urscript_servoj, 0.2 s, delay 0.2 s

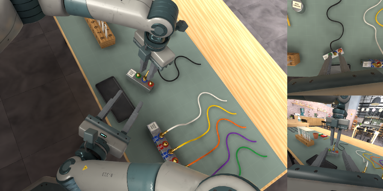R joints 103 -12 -127 124 12 -95 -46, 549 182 127, 87 42 -26, 44 -90 0, 60. L joints 87 39 -84 89 87 -94 53, 672 249 86, 0 0 -100, 6 -100 0, 28. Torso joints 632. Camera 375 1 731, 33 26 -91, 80 -58 13
servoj([1.7979, -0.2026, -2.2233, 2.1594, 0.2013, -1.6542, -0.8055]) # right
rq_move(135) # right
servoj([1.5136, 0.6762, -1.4672, 1.5449, 1.5220, -1.6355, 0.9241]) # left
rq_move(200) # left
set_torso([0.632])

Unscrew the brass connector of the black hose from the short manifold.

servoj([1.4706, 0.6751, -1.4755, 1.5436, 1.4883, -1.5978, 0.9261]) # left
